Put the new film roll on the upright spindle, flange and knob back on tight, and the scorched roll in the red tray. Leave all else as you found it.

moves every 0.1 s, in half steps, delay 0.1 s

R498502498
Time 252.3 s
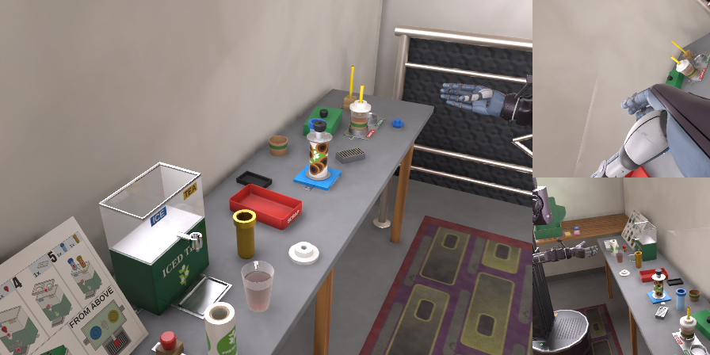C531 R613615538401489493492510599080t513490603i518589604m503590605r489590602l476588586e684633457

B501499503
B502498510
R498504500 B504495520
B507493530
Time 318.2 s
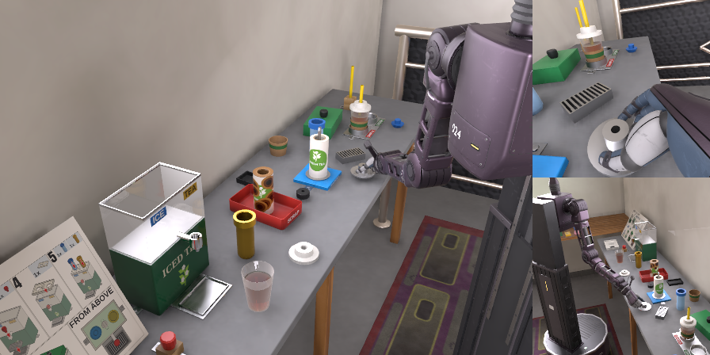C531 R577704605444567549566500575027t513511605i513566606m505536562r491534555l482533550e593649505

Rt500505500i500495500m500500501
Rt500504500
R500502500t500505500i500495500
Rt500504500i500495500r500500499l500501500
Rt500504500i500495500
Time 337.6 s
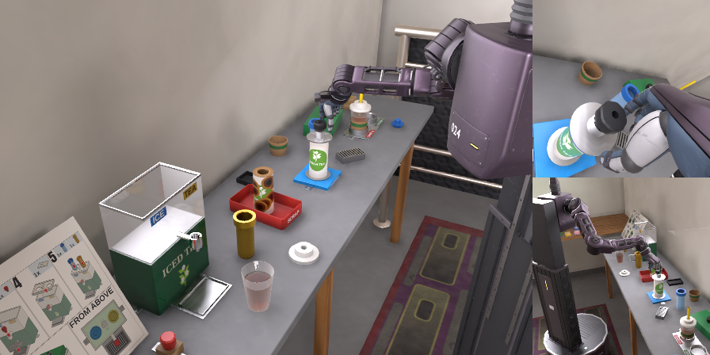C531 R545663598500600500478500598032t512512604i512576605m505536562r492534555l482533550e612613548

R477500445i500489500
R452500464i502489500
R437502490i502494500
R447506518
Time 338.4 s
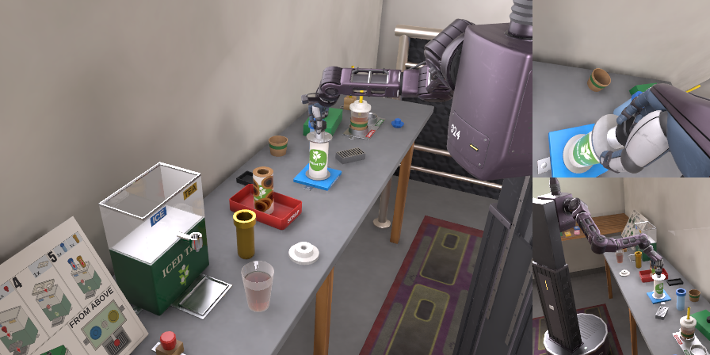C531 R536663597500600500477500597025t512511604i514562605m505536562r492534555l482533550e605614550

R558502505i498505500e545492491
R554502475e550496486
R538502454i498495500
R505500444i499491500
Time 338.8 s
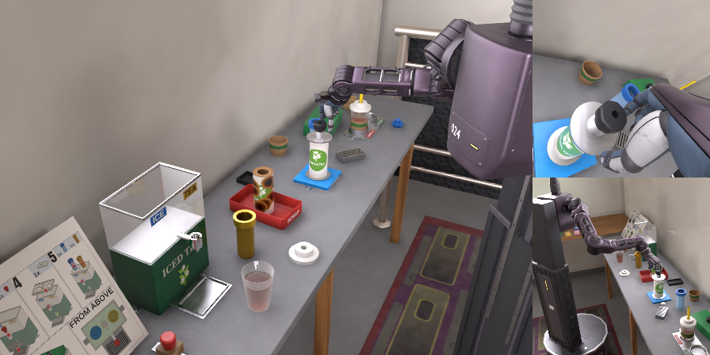C531 R545663598500600500478500598032t512512604i512576605m505536562r492534555l482533550e612613548

R477500445i501489501
R452502464i502489501
R439504489
R447504520i501499500
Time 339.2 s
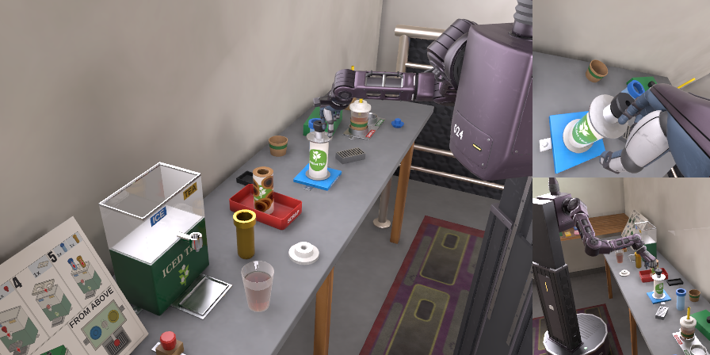C531 R542663590500600500478500598025t512511604i512562605m505536562r492534555l482533550e613615546

R467502541i501503500
R497500547i500504500
R524502542t501502500i500505500e504482509
R529504535t500498500i499510500
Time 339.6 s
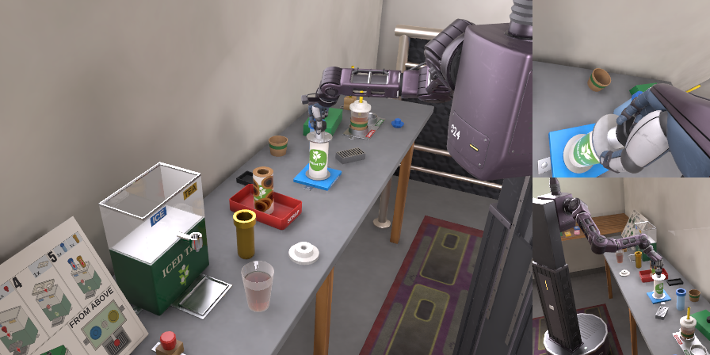C531 R536663597500600500477500597025t512512604i514562605m505536562r492534555l482533550e605615549

R523508526i498508500
R509508515500476500500i498504499
R501506504500436500500i499501500
R500504500500406500500i500498500e534468508
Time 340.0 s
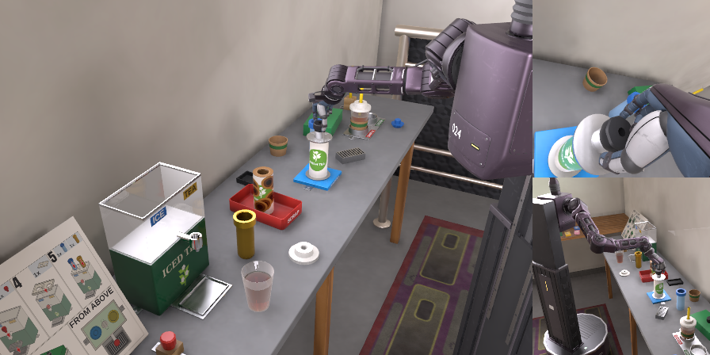C531 R540665603500600499468501595031t512510604i512572605m505536562r492534555l482533550e607612550

R500502498500396500500e525460514
R500500498500398500500
R498498498500406502500
R498498500500412502500
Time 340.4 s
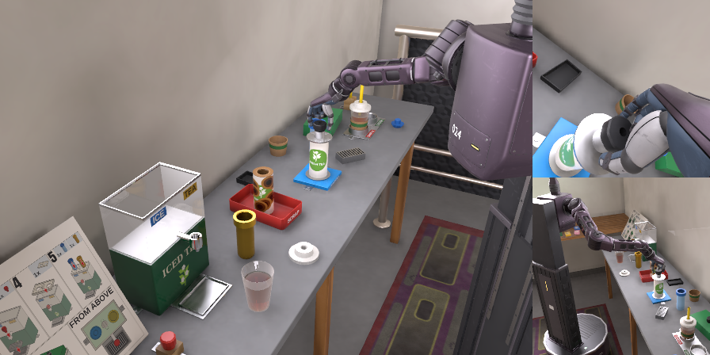C531 R540665603501600499416501554031t512510604i513570605m505536562r492534555l482533550e612605553

R498500498500406500500
R497502496500402500500
R495500495500430502500
R497498496500466502500
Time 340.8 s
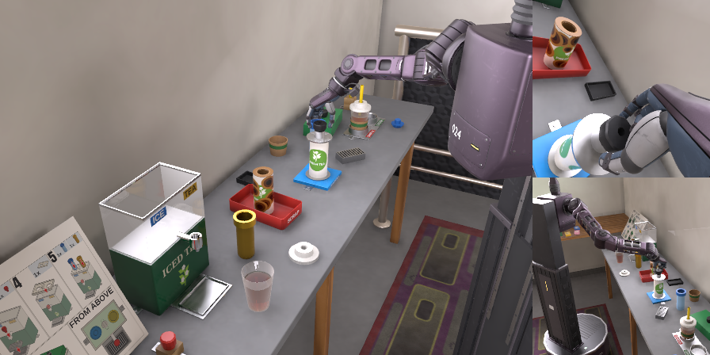C531 R540665603501600500400501496030t512510604i513570605m505536562r492534555l482533550e603606555

hold
hold
R500502498
R500502498t500503500i500497500
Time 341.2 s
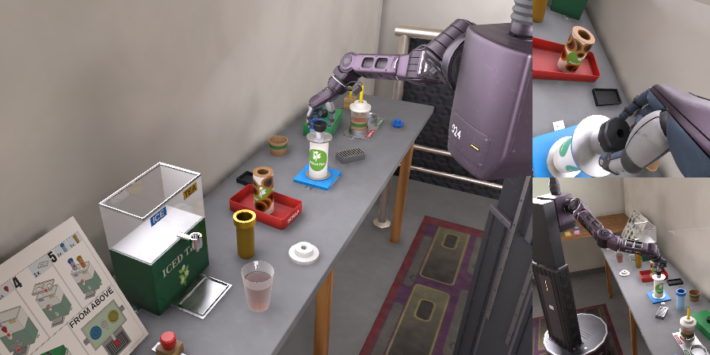C531 R540664603500600500401500488030t512510604i513570605m505536562r492534555l482533550e599606555

R502498498t501508500i501492500m500500499r500500499l501500499
R506496509t500503500i500498500m500500501r500500501l501500500
R508498533t500499500
R511500555l500500501
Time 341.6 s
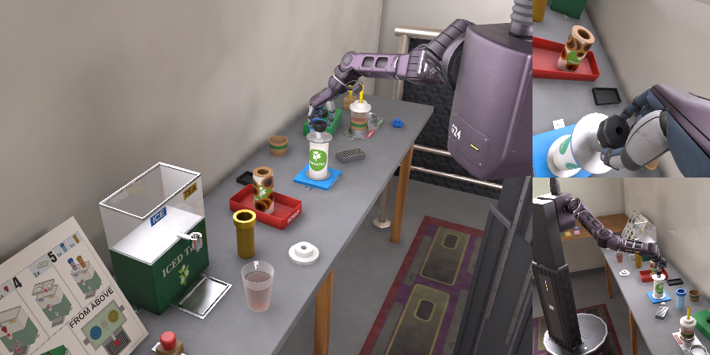C531 R540664604500600500401500488024t513514604i513566605m505536562r492534555l483533549e599606555

R536500548i500501500
R564498526i500501500
R567502487i500499500
R546502454i500499500
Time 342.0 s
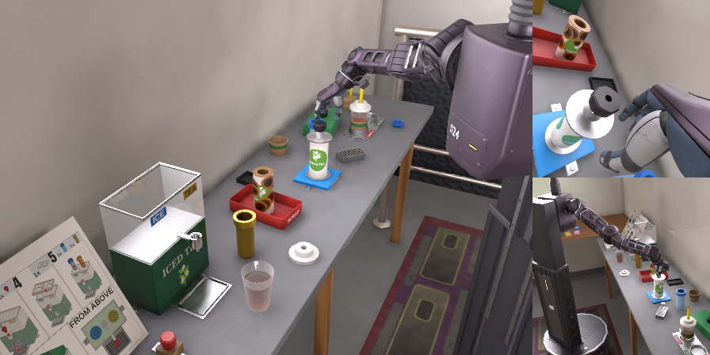C531 R548664612500600500401500488028t512512604i513568605m505536563r492534556l482533550e590603557

R518500437
R496500436
R475502444i501503500
R454504462
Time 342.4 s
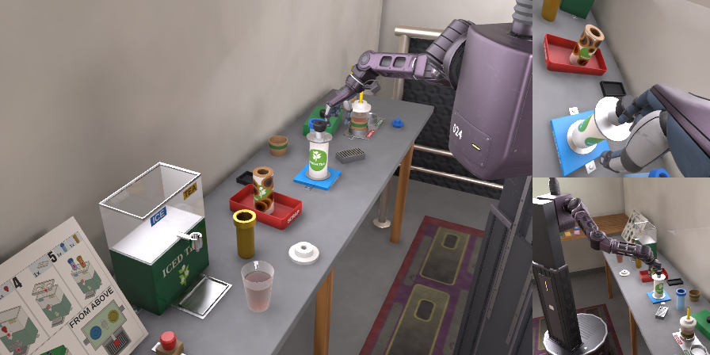C531 R552664602500600500401500488025t512512604i512563605m505536563r492534556l482533550e609605553

R445504488i500506500
R445504519i499507500
R455504533t500498500i499509500
R466506527i498508500
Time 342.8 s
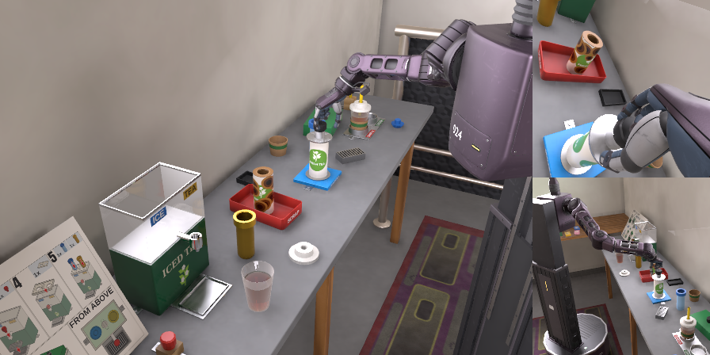C531 R543664600500600500401500487028t512511604i514569605m505536563r492534556l482533550e606606554

R478508510i498503500
Ri499498500
Ri500496500
hold
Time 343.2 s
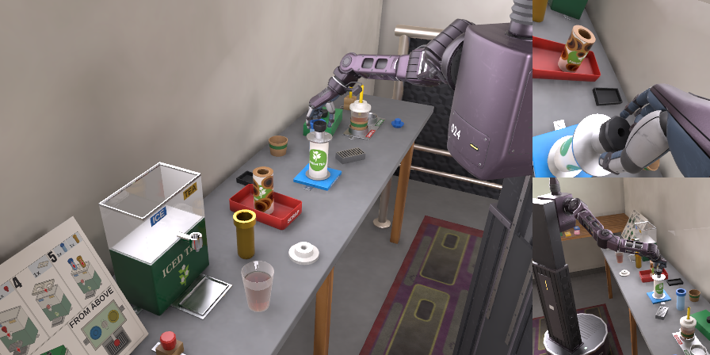C531 R540665603501600500401500488031t512510604i512572605m505536563r492534556l482533550e599606555

hold
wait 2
R500498498t500502500i500497500
R502494502t501507500i501493500m500500498r500500498l500500499
R505496524t500503500i500497500m500501500r500499500l500500499
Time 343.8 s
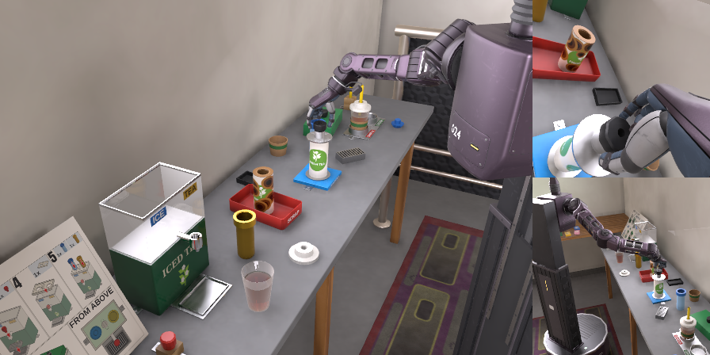C531 R540665603500600500401500488030t512510604i513569605m505536563r492534556l482533550e599606555

R508500549t500500501i500501500l500499500
R525500554t500498500m500500501l500500501
R556498536
R574500504
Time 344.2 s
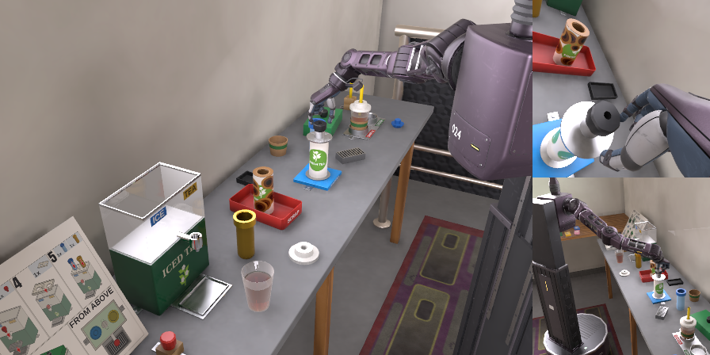C531 R542664610500600500401500488027t512512605i513567605m505537563r492533556l482532550e589604557

R570502472
R555500449
R518498437
R479500433
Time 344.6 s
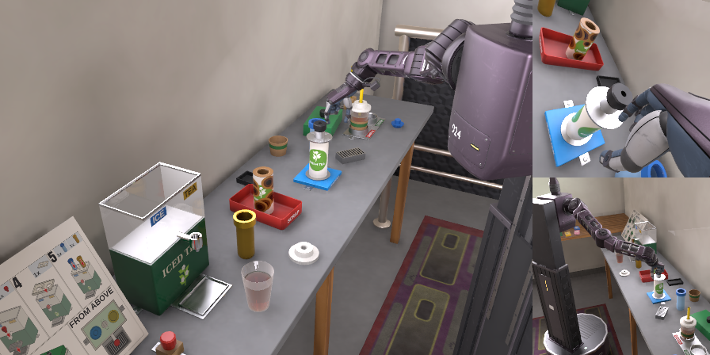C531 R555664608500600500401500488027t513512604i513567605m505536563r492533556l482533550e604605555

R445502449e510514490
R434504474e475514499
R440502505
R450502528t500498500i499504500
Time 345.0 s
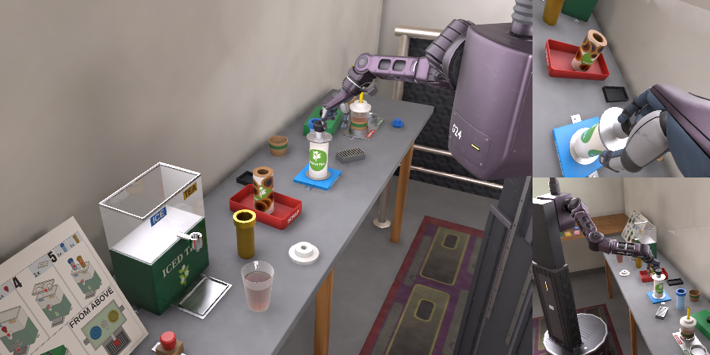C531 R548664598501600500401501488026t513512604i513565605m505536563r492533556l482533550e610608552

R463504532i498508500
R466506527i496513501
R474508521i494513500
Ri497503500
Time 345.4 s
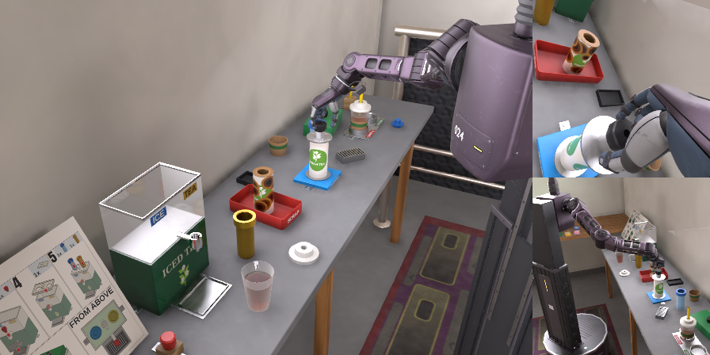C531 R541664601501600500401500487029t513510604i515569605m505536563r492533556l482533550e599607554

Ri499498500
hold
R501500496
R500504498500496500500i501499500
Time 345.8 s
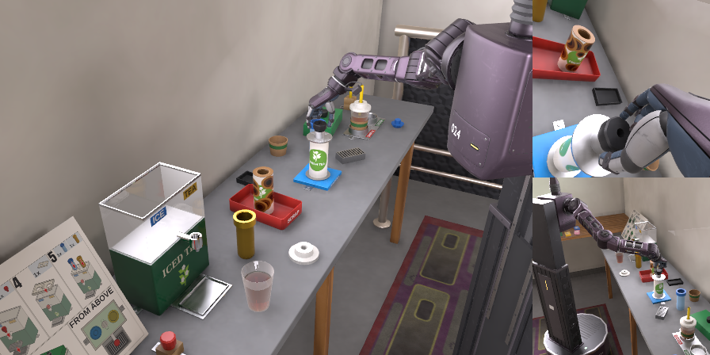C531 R540664603500600500401500488031t513510604i512570605m505536563r492533556l482533550e599607555

R498506498500486500500
R498504498500480500500
R498502498500484500500
hold
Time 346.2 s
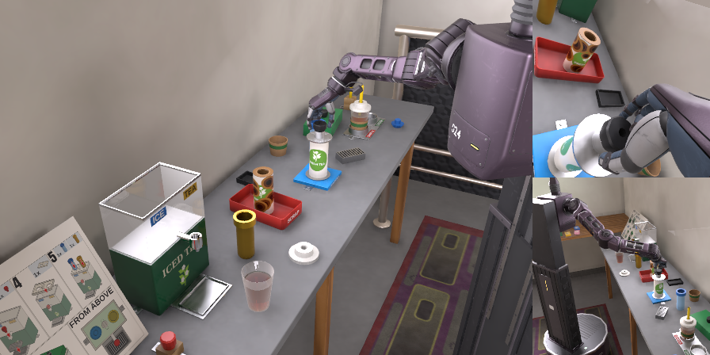C531 R540665603500600500402500481030t513510604i513569605m505536563r492533556l482533550e596607555

hold
Rt500505500i500495500
hold
Rt500505500i500495500
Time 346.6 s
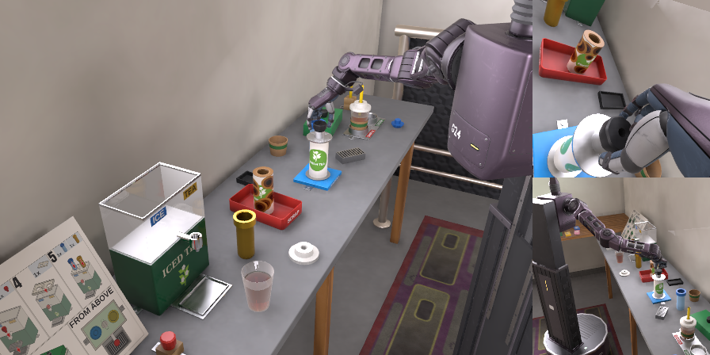C531 R540665603500600500402500478029t513511604i513568605m505536563r492533556l482533550e594607555

Rt500499500i500495500
Ri500495500
Rt501510499i501490498m500500499r500501499l500500499
Rt502525494i503477493m500500497r500500498l500500498
Rt503537487i505466485r500500497l501500498
R502500498500510500500t503537487i505465485m500500497l501500498
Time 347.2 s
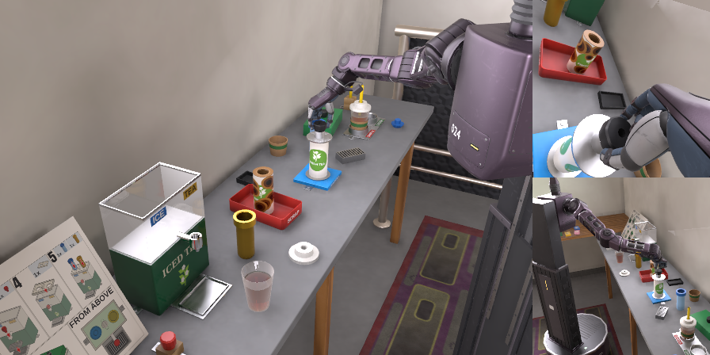C531 R539665603500600500402500478022t513515604i513562605m505536561r492534554l482533549e594607555

R502502498502542500500t503538486i506464484m500500497r500500498l501500498
R501502496502572500500i506464484r500500498l500500498
R502500498502590500500m500500497r500500498l500500498
R500502498500594502500r500500498l500500498e560498486
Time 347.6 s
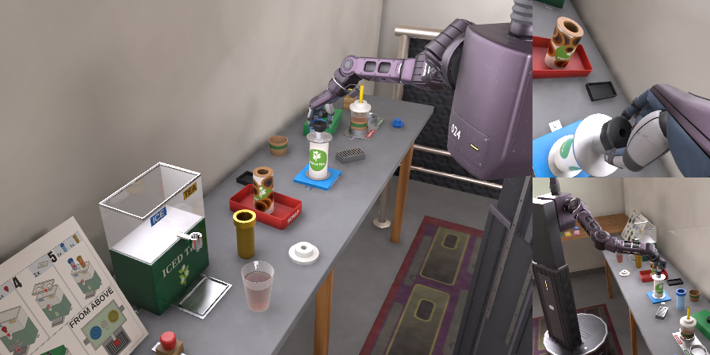C531 R540665602501600500400501509019t507517604i513561605m505537557r492533552l483533547e603608554

R500502498500596502500t513536486m500500497r500500498e542506486
R502500498500596500500
R502500500502596500500t520536486m500500498r499501498l500501498
R504500499502596500500t522535486i503467484m500501498
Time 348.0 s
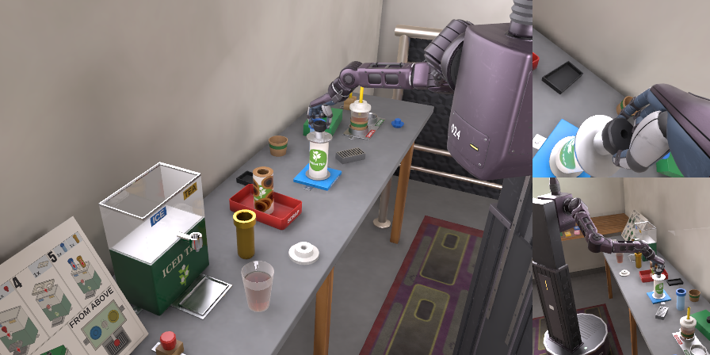C531 R539665602501600499424501565016t499519602i516559605m506537554r492533550l482533545e611609551

R504500499502598500500t524535485
R504500497502598498500e451534491
R504500497502598498500t526535485i502466484r500501499l500501499e442514505
R501500496502588498500e445490519
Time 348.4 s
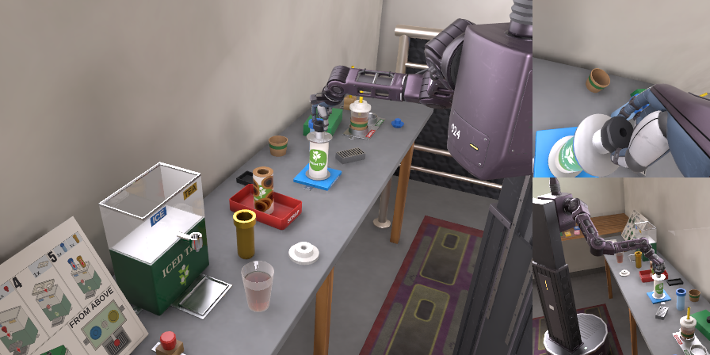C531 R540665603500600500477500597017t504519603i516561605m505538553r491534548l482534543e607617547

R500500498502556500500t521535485i503465484r500501499
hold
R501500496500508498500
R499500496
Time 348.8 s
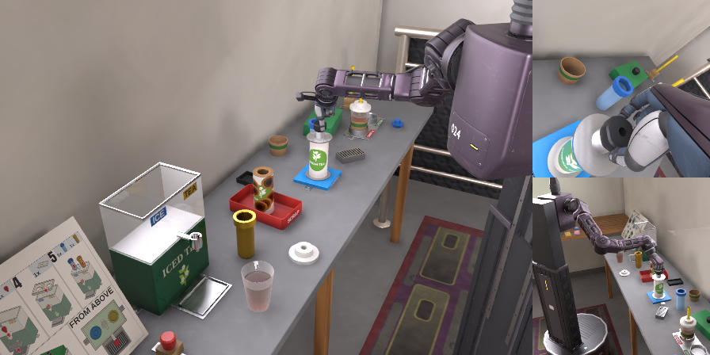C531 R540665603500600501507499600018t504519603i516561605m505538553r492535547l482535543e600617549

hold
Rt518533487r500501500
R499500496500476500500t510515497i500484496e521468516
R499500496498438500500t500499500i500501500r500499500
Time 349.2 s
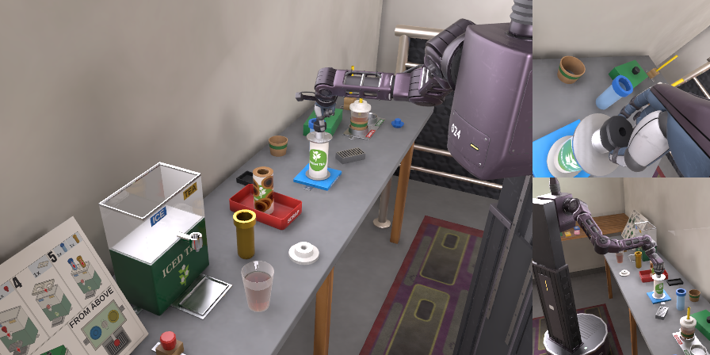C531 R540665603500600500507500600018t504519603i515561605m505538553r492536547l482535543e600617549

R499500496498404500500t500498500i500503500r500499500
R499502496498390500500t499496499i501504500
R500502498500394500500t501489500i500508500m500499503r500500502l500499501
R500500500500406500500t505490501i499508500m500500505r500499505l500498504
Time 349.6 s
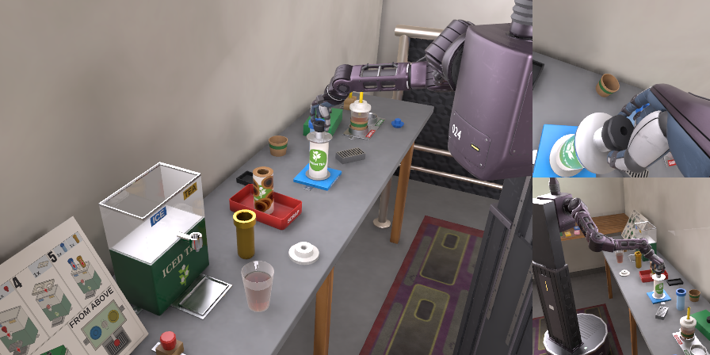C531 R540665602501600499446501584025t505515603i516567606m505537553r492535547l482535543e610609552

R500500500500418500500t506495501i498504500m500500506r500499504l500499503
R498500500502444502500t505500501i498498500m500500505l501498503
R498500498502472502500m500500504r500500502l501500504
Rt502502500i499497500m500500503
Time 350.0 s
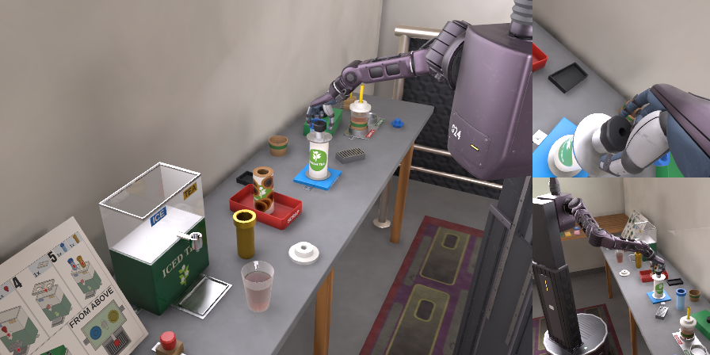C531 R540665603501600500413500550033t511508604i513571606m505537559r492534552l482533547e611600555

Rt501503500i499498500m500500502r500500504
R500502498t501504500i500496500r500500503l500500501
Rt501504500i500496500
Rt500504500i500495500
